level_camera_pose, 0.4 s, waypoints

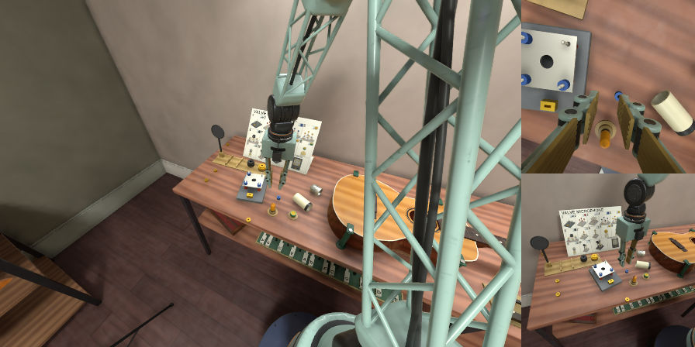R 66 554 552, -1 100 0, 98 1 -20, 32. Base. Head -5 42. Camera 653, 0 67 74, 100 0 0
R517638388499600500598501480032 B500500500 E500500

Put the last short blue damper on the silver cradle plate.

R522651386500600500598500480032
